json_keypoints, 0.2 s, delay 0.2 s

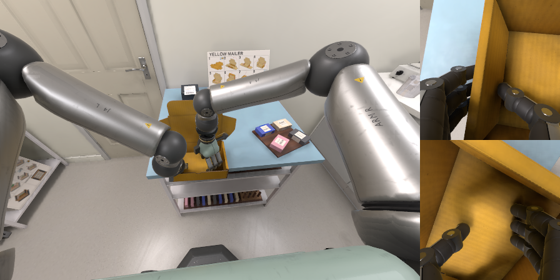R 494 -34 20, 0 0 -100, -86 -50 0, 53, tips 0 -36 145, 23 34 146, 0 34 146, -23 34 146. L 470 110 33, 49 12 -86, 4 -99 -12, 19, tips 0 18 144, 23 -19 146, 0 -19 146, -23 -19 146. Base. Head -6 47. Camera 131 -7 549, 68 -7 -73, -10 -99 0
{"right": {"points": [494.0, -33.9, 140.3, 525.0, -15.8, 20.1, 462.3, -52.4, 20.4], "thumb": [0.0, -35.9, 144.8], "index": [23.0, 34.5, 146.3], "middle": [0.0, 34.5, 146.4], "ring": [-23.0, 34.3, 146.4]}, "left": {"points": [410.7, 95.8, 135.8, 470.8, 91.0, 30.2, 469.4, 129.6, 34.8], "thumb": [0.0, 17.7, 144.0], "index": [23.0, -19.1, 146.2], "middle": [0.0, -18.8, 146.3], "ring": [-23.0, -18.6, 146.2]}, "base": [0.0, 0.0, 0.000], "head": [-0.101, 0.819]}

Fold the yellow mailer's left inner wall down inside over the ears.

{"right": {"points": [492.9, -35.1, 128.8, 527.0, -15.6, 8.5, 457.8, -55.8, 9.0], "thumb": [0.0, -41.6, 145.8], "index": [23.0, 35.8, 147.5], "middle": [0.0, 36.4, 146.8], "ring": [-23.0, 39.2, 147.7]}, "left": {"points": [411.0, 109.9, 137.9, 469.9, 104.6, 33.0, 470.0, 124.6, 34.0], "thumb": [0.0, -9.9, 130.4], "index": [23.0, -2.3, 139.5], "middle": [0.0, -1.2, 139.9], "ring": [-23.0, -0.9, 139.7]}}
